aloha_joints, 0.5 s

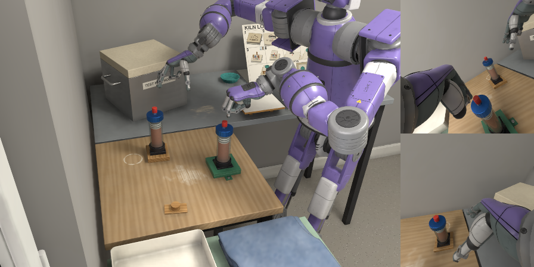R joints 83 97 -83 136 38 -60 119, 402 -358 232, 39 32 -86, 62 -78 0, 96, tips 15 -9 124, 24 103 125, 7 102 125, -10 40 66. L joints 79 23 -86 134 16 -88 81, 365 -88 220, 25 -22 -94, -86 39 -32, 0, tips 21 -44 80, 18 -44 123, 6 -43 74, -10 -40 66. Torso joints 518. Base. Camera 1072 714 818, -50 -68 -53, -81 59 0
[1.377, 0.396, -1.505, 2.341, 0.273, -1.531, 1.418, 0.00, 0.021, -0.044, 0.080, 0.018, -0.044, 0.123, 0.006, -0.043, 0.074, -0.010, -0.040, 0.066, 1.450, 1.690, -1.450, 2.379, 0.659, -1.050, 2.070, 1.00, 0.015, -0.009, 0.124, 0.024, 0.103, 0.125, 0.007, 0.102, 0.125, -0.010, 0.040, 0.066, 0.518, 0.000, 0.000, 0.000]

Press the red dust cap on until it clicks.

[1.456, 0.695, -1.381, 2.379, 0.486, -1.314, 1.285, 0.00, 0.021, -0.044, 0.080, 0.018, -0.046, 0.124, 0.006, -0.043, 0.074, -0.010, -0.040, 0.066, 1.449, 1.690, -1.452, 2.376, 0.658, -1.047, 2.069, 1.00, 0.015, -0.009, 0.124, 0.024, 0.102, 0.125, 0.007, 0.102, 0.125, -0.010, 0.040, 0.066, 0.518, 0.000, 0.000, 0.000]
